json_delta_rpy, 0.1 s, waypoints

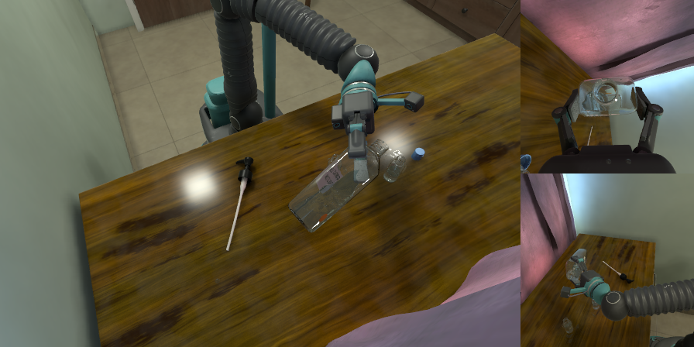R 609 -5 174, 83 -55 -11, -9 -32 94, 78. Camera 788 -257 578, -50 20 -84, 43 90 -4

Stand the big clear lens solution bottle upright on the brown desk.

{"arm": {"position": {"x": -1.6, "y": -42.3, "z": 7.1}, "rotation": {"roll": 12.1, "pitch": -0.5, "yaw": -5.0}, "grip": 0.74}}
